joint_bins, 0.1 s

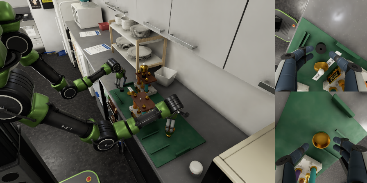R joints 6 31 76 29 -80 133, 699 -232 1112, 0 -1 -100, -73 -68 0, 66, tips 0 -42 146, 12 41 146, -12 41 147. L joints 8 17 91 -13 -70 -160, 625 322 1064, 0 -1 -100, 89 46 0, 41, tips 0 30 145, 12 -28 147, -12 -28 146. Torso joints 827. Base. Camera 241 -701 1856, 36 70 -62, 89 -46 -1

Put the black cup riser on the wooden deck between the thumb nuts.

128 128 128 128 128 128 133 128 128 128 128 128 128 128 128 128 128 127 125 128 132 129 83 128 128 128 128 128 128 128 128 128 128 128 128 128
